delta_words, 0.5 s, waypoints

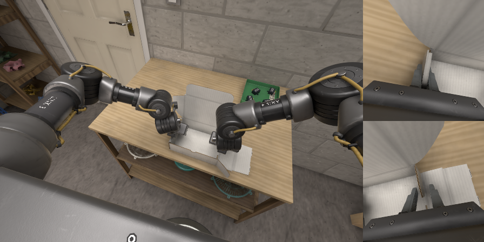R 180 625 358, 17 89 42, 93 1 -37, 30. L -12 644 452, 19 86 48, 93 0 -37, 10. Base. Head 15 52. Camera 665, 0 79 61, 100 0 0

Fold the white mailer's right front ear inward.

R left 26 up 59 near 92 tipnear 6 ccw 3 tipleft 12 close 5 L down 2 away 2 tipaway 1 tipright 1 close 1 B500500500
